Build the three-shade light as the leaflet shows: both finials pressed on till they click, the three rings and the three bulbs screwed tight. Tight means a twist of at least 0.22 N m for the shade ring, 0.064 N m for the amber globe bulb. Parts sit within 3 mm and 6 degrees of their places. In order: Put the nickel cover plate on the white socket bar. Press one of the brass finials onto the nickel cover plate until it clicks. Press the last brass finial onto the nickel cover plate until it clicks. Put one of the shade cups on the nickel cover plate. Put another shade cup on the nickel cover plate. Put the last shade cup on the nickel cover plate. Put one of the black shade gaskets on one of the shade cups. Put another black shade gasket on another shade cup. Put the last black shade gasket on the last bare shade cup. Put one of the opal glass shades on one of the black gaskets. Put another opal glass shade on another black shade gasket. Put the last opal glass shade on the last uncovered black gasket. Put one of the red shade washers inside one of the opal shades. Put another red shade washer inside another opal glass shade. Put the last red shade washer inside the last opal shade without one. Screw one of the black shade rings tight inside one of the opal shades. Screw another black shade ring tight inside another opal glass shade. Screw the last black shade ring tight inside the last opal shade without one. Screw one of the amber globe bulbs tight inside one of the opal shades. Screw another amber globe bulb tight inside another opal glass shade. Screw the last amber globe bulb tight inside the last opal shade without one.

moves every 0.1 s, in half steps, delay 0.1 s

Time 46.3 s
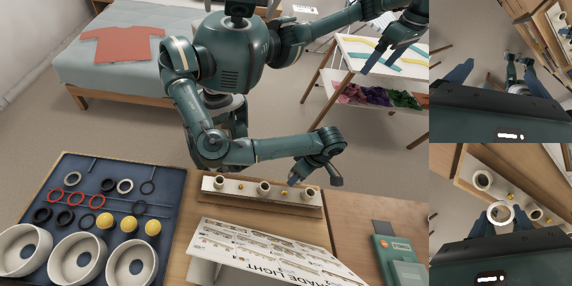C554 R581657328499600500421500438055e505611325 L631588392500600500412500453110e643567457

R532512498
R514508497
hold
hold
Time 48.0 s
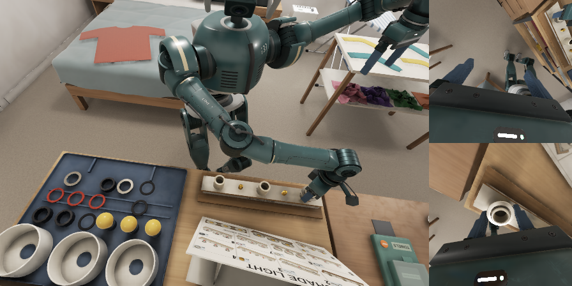C554 R594670320500600500422500438055e520612335 L631588392500600500412500453110e643567457

R500524500
R500514500
R500504500
hold
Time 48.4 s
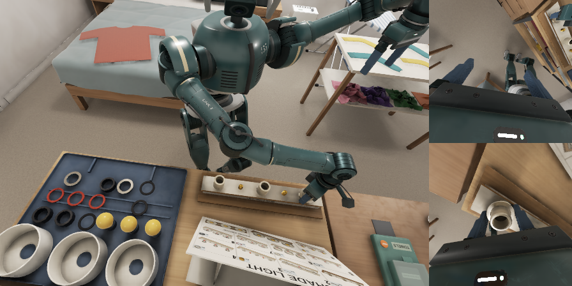C554 R594674320500600500422500438055e521614335 L631588392500600500412500453110e643567457

hold
R500504500500500500514
R500504500500500500513
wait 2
R500498500
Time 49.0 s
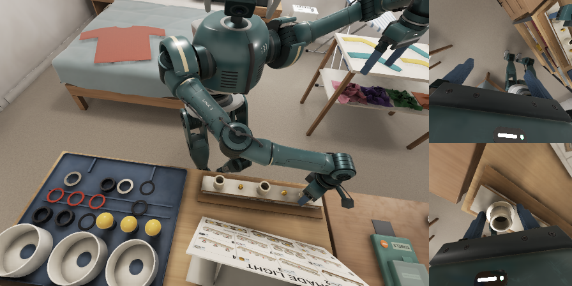C554 R594674320500600500422500438068e521615335 L631588392500600500412500453110e643567458

hold
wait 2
R500482500
R498464500
R490442501
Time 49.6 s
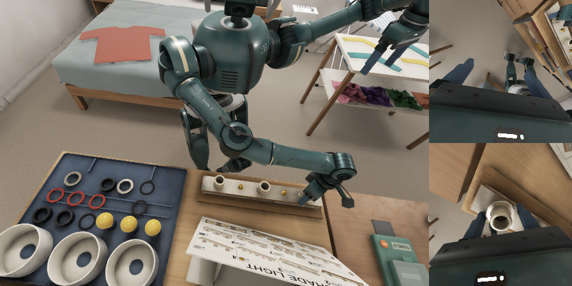C554 R594673320500600500422500438068e521614335 L631588392500600500412500453110e643567457

R474434502
R442442502
R412462505
R396482506
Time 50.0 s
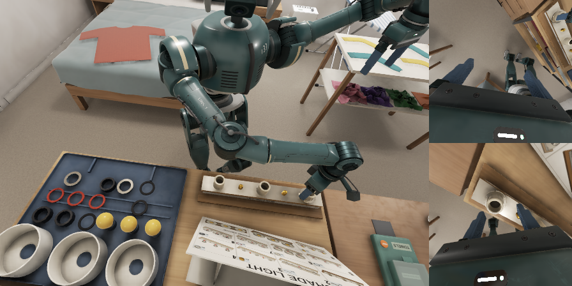C554 R585659320501600499422500438068e508609326 L631588392500600500412500453110e643567458

R392494506502502502500
R390500506
R390502504502500502500
R390504504
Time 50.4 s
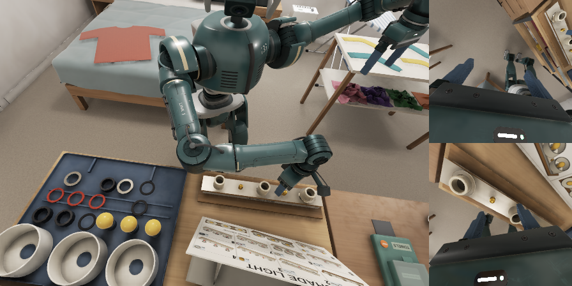C554 R565657321501600499421500438068e491611319 L631588392500600500412500453110e643567458

R390502506
R390502506
R390502506
R390502504502500502500
